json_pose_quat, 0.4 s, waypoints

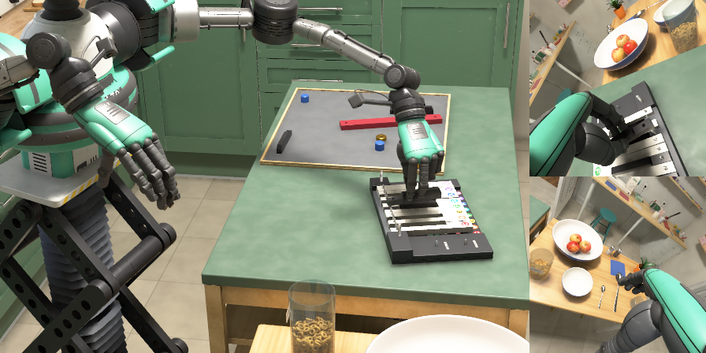R 403 -332 339, 1 0 -100, 100 1 1, 96, tips 15 -12 123, 21 106 124, 4 106 125, -13 107 122, -28 104 102. L 622 249 88, 2 -2 -100, -63 77 -3, 6, tips 15 -35 124, 24 -56 126, 7 -56 125, -10 -43 56, -22 -42 51. Base. Camera 1086 -1215 915, -42 78 -46, 89 45 -4
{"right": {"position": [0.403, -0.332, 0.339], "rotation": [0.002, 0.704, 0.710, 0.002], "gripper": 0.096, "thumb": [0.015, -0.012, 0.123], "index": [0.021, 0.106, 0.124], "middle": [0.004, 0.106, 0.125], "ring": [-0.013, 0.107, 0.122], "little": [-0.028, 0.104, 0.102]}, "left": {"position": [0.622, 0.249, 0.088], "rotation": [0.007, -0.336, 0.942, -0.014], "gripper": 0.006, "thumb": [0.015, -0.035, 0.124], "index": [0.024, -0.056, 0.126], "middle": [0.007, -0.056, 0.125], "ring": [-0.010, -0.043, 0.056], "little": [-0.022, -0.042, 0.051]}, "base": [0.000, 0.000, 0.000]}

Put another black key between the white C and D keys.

{"right": {"position": [0.402, -0.332, 0.340], "rotation": [0.000, 0.707, 0.707, 0.000]}, "left": {"position": [0.639, 0.220, 0.074], "rotation": [0.011, -0.259, 0.966, -0.017], "gripper": 0.000, "thumb": [0.017, -0.052, 0.118], "index": [0.022, -0.049, 0.122], "middle": [0.005, -0.049, 0.122], "little": [-0.021, -0.041, 0.052]}}
